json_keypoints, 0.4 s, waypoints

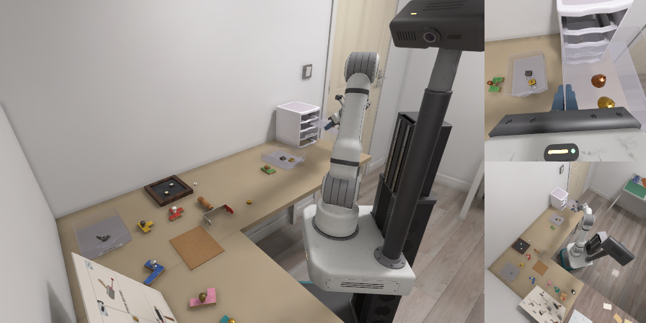R 2 -559 987, 47 -51 -72, -74 -67 -1, 2. Base. Camera 299 794 1489, 10 -88 -46, -99 -10 -4
{"arm": {"points": [-54.8, -497.2, 1073.2, 10.0, -551.2, 987.1, -6.6, -566.3, 987.0]}, "base": [0.0, 0.0, 0.000]}

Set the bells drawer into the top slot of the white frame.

{"arm": {"points": [-38.0, -524.3, 1061.1, 27.5, -581.3, 977.7, 12.4, -595.1, 977.8]}}
